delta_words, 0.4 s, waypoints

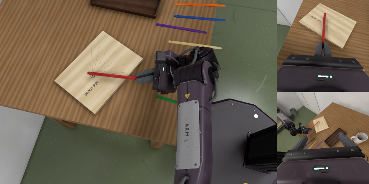R 85 309 642, -59 59 -56, -60 16 79, 110. L -24 646 271, -75 66 11, 15 0 99, 7. Camera 693, -5 94 33, 100 5 0

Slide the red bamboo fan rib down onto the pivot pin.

R right 1 tipaway 0 L down 8 close 7
